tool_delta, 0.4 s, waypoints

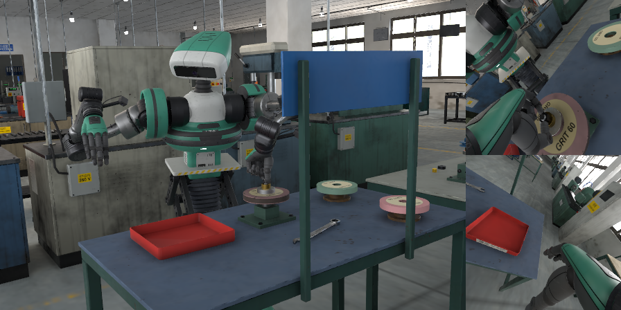R -414 243 1432, 1 100 0, 32 -1 -95, 96, tips 15 -12 123, 21 106 124, 4 106 125, -13 107 122, -28 104 102. L 90 351 1471, 0 100 1, 22 1 -98, 7, tips 17 -30 105, 18 -61 107, 6 -43 72, -10 -40 64, -21 -39 58. Base. Camera 475, -1 17 99, 100 4 0

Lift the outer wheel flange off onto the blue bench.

R500500500 L501503499500499397493t501493498i501508497m500500495r500500496l501499496 B500500500
